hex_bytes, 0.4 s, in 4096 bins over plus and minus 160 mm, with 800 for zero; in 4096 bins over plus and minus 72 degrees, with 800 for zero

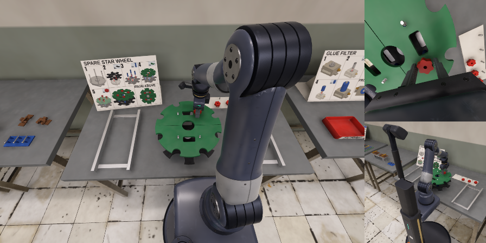R 77 565 464, 0 100 0, 12 0 99, 44. Base. Head -3 54. Camera 734, 0 81 58, 100 0 0

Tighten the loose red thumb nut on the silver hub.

7FB7FF8017FF8002DE9A4800800800800800
